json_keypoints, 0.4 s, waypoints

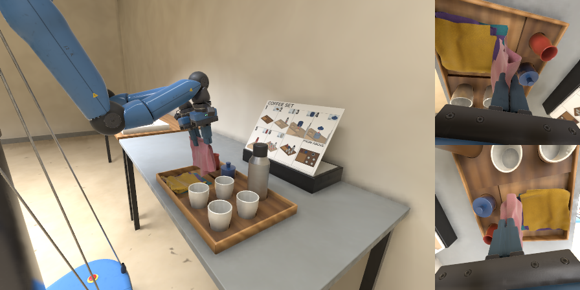R 566 -170 1007, 17 -1 -99, -99 -1 -17, 2. L 566 -82 974, 19 -24 -95, 98 5 18, 6. Base. Camera 172 -850 1233, 52 80 -30, 84 -54 2
{"right": {"points": [546.2, -169.1, 1125.5, 577.4, -169.8, 1009.1, 555.5, -170.0, 1005.4]}, "left": {"points": [543.0, -52.7, 1088.6, 578.9, -81.2, 976.9, 552.9, -82.5, 972.0]}, "base": [0.0, 0.0, 0.000]}

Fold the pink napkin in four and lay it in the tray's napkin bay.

{"right": {"points": [541.2, -141.9, 1136.7, 570.8, -152.2, 1020.4, 550.4, -154.6, 1017.3]}, "left": {"points": [528.8, -29.6, 1086.7, 565.3, -67.8, 978.1, 540.0, -71.5, 974.0]}, "base": [-0.1, -0.1, 0.000]}
